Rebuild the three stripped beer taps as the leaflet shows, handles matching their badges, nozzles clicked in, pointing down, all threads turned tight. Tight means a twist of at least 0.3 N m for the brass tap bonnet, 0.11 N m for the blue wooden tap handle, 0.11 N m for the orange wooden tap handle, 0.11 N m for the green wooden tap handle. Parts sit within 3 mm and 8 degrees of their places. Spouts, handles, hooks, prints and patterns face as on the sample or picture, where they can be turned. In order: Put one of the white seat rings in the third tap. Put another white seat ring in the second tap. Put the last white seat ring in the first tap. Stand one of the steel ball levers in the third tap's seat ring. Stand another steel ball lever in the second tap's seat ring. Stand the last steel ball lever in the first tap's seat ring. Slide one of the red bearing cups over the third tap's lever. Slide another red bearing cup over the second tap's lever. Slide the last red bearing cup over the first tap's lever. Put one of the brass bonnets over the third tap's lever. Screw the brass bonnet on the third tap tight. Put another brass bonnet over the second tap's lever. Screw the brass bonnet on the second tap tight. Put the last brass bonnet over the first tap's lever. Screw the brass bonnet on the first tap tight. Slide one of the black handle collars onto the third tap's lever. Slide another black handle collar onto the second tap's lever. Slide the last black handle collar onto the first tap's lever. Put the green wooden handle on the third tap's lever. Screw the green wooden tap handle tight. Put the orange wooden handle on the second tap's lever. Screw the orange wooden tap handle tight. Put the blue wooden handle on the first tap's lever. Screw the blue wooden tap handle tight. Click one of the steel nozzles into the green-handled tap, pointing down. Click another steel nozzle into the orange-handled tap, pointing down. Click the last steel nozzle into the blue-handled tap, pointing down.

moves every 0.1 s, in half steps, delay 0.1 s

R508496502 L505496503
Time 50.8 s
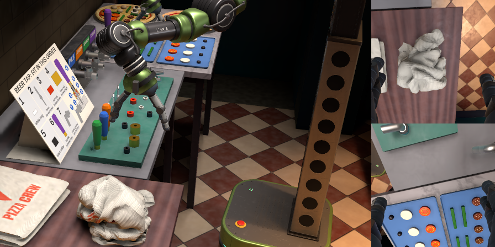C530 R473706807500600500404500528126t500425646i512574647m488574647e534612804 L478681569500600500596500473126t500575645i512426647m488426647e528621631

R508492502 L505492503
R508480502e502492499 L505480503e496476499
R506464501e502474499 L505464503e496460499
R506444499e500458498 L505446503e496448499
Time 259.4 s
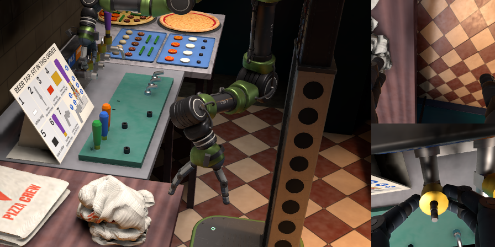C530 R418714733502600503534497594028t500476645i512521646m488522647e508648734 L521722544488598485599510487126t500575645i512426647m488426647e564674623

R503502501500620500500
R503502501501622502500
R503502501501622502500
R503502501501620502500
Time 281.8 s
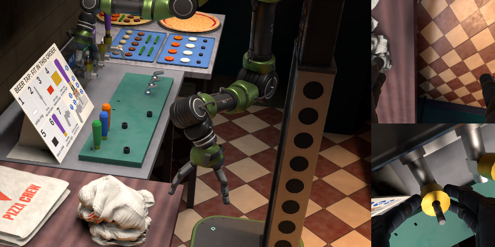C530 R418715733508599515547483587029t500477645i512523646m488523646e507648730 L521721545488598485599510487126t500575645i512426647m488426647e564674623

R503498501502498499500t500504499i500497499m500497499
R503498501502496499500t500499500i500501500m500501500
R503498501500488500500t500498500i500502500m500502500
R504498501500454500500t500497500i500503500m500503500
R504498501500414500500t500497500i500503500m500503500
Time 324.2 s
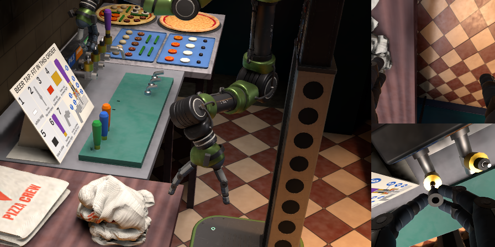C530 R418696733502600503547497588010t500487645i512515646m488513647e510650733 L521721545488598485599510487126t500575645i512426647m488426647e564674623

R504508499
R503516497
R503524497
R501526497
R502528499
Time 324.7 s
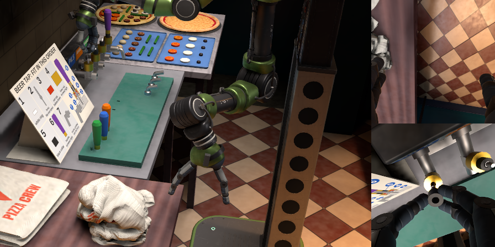C530 R418699733502600503547497588010t500487645i512515646m488513647e510650733 L521721545488598485599510487126t500575645i512426647m488426647e564674623

R502528499
R503530501
R504528501
R504526501
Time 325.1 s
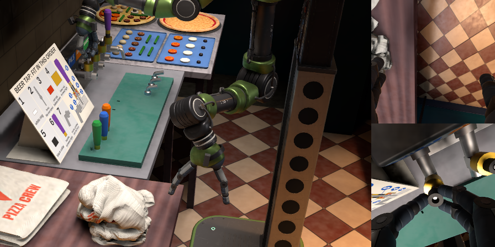C530 R418705733502600503547497588010t500487645i512515646m488513647e511650733 L521721545488598485599510487126t500575645i512426647m488426647e564674623

R503520501
R502514499
R502508499
hold
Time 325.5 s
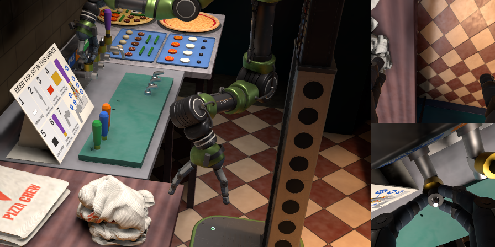C530 R418708733502600503547497588010t500487645i512515646m488513647e511650733 L521721545488598485599510487126t500575645i512426647m488426647e564674623

hold
R503500501
hold
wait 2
Rt500503499m500496499
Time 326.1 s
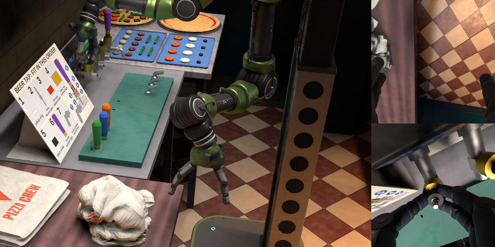C530 R418709733502600503547497588010t500487645i512515646m488513647e511650733 L521721545488598485599510487126t500575645i512426647m488426647e564674623

Rt500501500i500499500m500499500
R502498499t500499500i500501500m500501500
Rt500498500i500502500m500502500
Rt500497500i500504500m500503500
Rt500496500i500505500m500504500
R503498501t500487500i500512500m500512500
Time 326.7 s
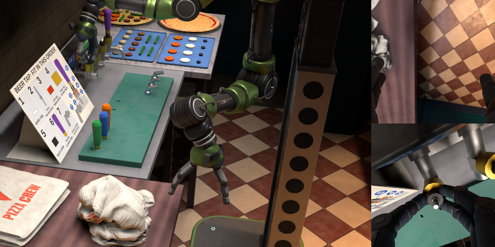C530 R418709732502600503547497588017t500483646i512519646m488516647e511650733 L521721545488598485599510487126t500575645i512426647m488426647e564674623

Rt500486500i500511500m500513500
hold
hold
hold
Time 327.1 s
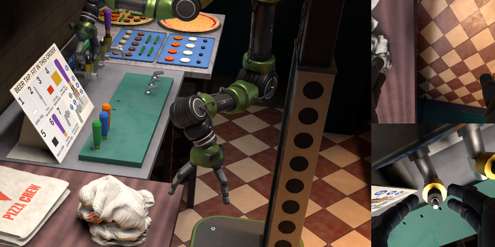C530 R418709733502600503547497588042t500470646i512529647m488529647e511650733 L521721545488598485599510487126t500575645i512426647m488426647e564674623

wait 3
R504496499
R514496498
R526496496
R541496484500498500500
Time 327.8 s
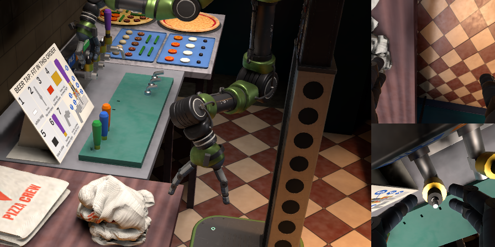C530 R419709732502600503547497588043t500469646i512529647m488529647e512652733 L521721545488598485599510487126t500575645i512426647m488426647e564674623

R551494469500492500500
R556490440500484500500
R551486412500474500500
R544482391497468499500
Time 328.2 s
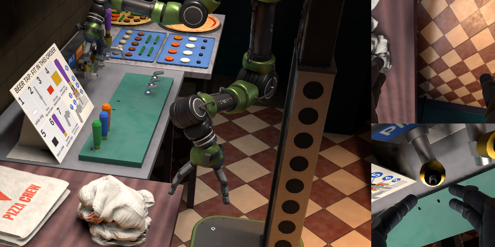C530 R427708726501600503542497591043t500469646i512529647m488529647e520658729 L521721545488598485599510487126t500575645i512426647m488426647e564674623

R537480381497464499500
R531480376497462499500
R527480376498460501500
R524480374498460501500
